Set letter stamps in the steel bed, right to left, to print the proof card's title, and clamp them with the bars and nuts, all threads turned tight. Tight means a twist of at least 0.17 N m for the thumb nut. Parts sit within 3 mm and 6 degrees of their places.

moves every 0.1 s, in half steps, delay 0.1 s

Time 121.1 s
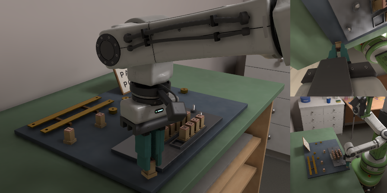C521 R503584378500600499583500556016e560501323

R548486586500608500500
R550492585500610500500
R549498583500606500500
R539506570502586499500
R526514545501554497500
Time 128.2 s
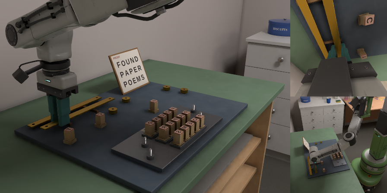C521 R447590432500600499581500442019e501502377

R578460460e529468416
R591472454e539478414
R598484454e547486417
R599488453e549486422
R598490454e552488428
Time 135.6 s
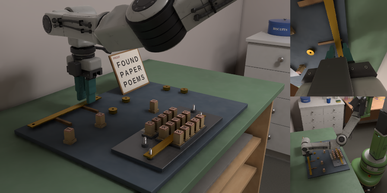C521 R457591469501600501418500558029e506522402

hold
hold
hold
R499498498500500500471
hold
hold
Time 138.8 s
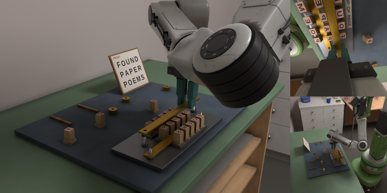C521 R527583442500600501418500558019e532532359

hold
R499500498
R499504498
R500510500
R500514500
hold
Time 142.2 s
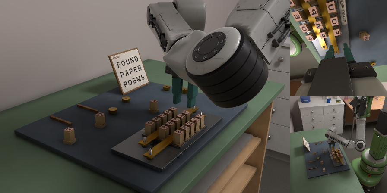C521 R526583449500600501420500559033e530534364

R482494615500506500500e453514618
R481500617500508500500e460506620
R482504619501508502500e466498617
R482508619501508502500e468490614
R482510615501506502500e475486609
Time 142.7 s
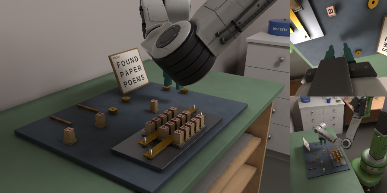C521 R522582480501600500424501564033e518536394

R480512611503506501500e482482604
R484516590503506501500e492484582
R490520557e498492551
R492518527
hold
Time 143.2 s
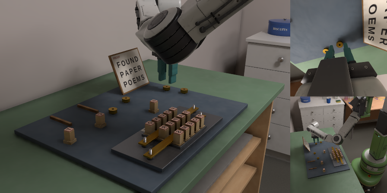C521 R518586502501600500426501568033e514532418

R498502501
hold
R500500500
hold
R500502500
R502510499
R503520497500502500500
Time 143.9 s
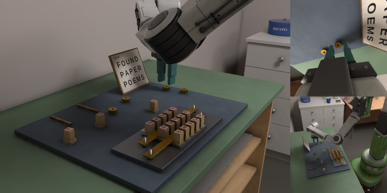C521 R518587502501600501426500568033e514533419

R503526497
R500526500
R500518500
hold
hold
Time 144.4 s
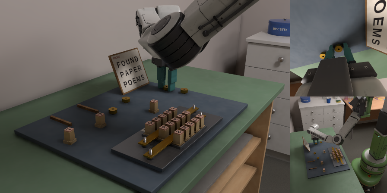C521 R518593502501600501427500568033e516535418

hold
R500498500500500500467
hold
hold
hold
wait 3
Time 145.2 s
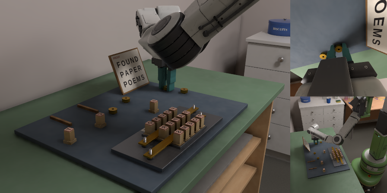C521 R518593502501600501427500568024e516535418

hold
R502490499
R502474495
R510462472
R520460435e496500441
R528466403500502500500e503506411
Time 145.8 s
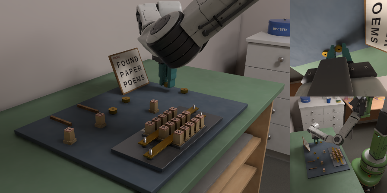C521 R519588500501600501427500568024e516534416

R532474388e514512396
R538484381497502499500e525512391
R537488379497502499500e517492388
R536490382497502499500e506470387
R535494385497502499500e513468388
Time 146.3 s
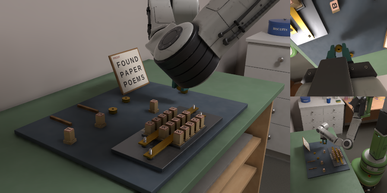C521 R528582472500600501428499570024e519536389

R529502407e523478407
R520512439499502498500
R509514470
R504508489
hold
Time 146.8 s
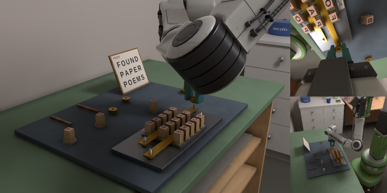C521 R534583451500600501429500571024e524531368

hold
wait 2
R498502501
R497506499
R499508498
R500508500
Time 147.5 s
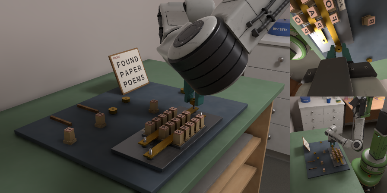C521 R533584451500600501429500571024e524531368

R500508500
R500510500
R500508500
R500506500
hold
hold
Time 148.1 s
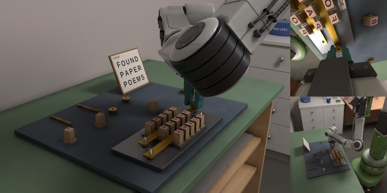C521 R533586451500600501429500571024e525531368

R500504500500542500500
R500504500500586500500
R500504500498604501500e434434518
R500504500499606503500
R500504500501606502500
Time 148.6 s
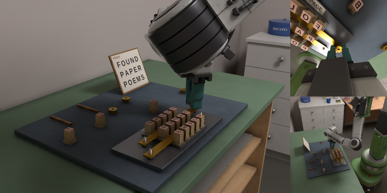C521 R533586451501600500480500598024e516523369

R500504500500606500500e447434529
R501504502498608501500
R501504502501608502500
R501504502501606502500
R503504501500606500500e463438544
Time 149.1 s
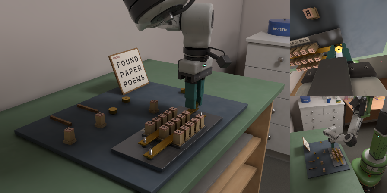C521 R533587451501600500569500572024e503506377

R503504501500606500500
R503504501500606500500
R503504501500606500500e475444552
R503504501500608500500
R503502501500608500500
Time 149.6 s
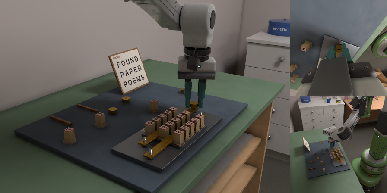C521 R533587451500600499599500485024e495490389

R504502498501606502500e485444561
R504502498501606502500
R504502498500606500500e493464540
R502500499500606500500e498482520
R502500499500606500500e499490513
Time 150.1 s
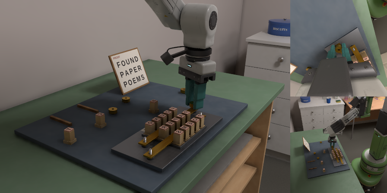C521 R534587451499600500543500410022e491477403

R502500499500606500500e499496503
R502500499500606500500e500500500
R502500499500604500500e502508495
R502500499501604502500e501504497
R502500499501606502500e498496501
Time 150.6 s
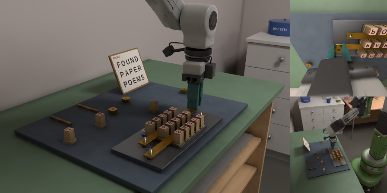C521 R534587451499600500451500413022e491475403

R502500499500600500500e500502496
R502500499500562500500
R502500499500522500500
hold
hold
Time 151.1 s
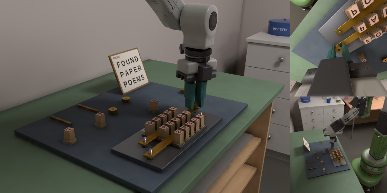C521 R533587451499600501411500454022e491475403

R502500499500500500510
hold
hold
hold
hold
hold
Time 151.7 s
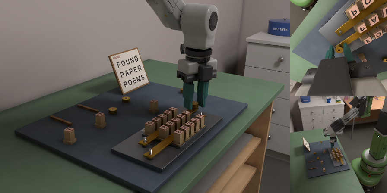C521 R534587451499600500411500454032e491475403

R501500502500476500500
R499500503500434500500
R498500501500404500500
R498500501500394500500
R500500500500394500500
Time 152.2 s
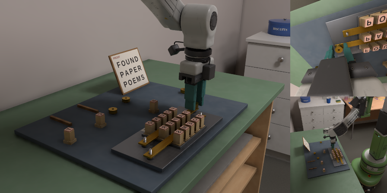C521 R534587451499600500445500417032e492482397

R500500500500394500500
R500500500500394500500
R500500500500394500500
R500500500500394500500
R500498500500394500500
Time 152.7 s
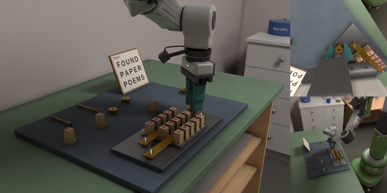C521 R533587451499600500538500408032e498498383

R500498500500392500500
R500500500500392500500
R503500501500394500500
R500500500500394500500
R500500500500394500500
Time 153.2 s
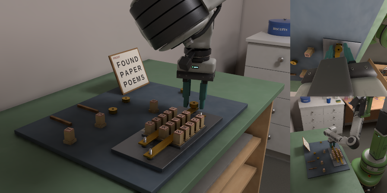C521 R534587451500600499598500481032e509515373

R500500500500394500500
R500500500500394500500
R500500500500394500500
R501500502500394500500
R501500502500394500500e555550502
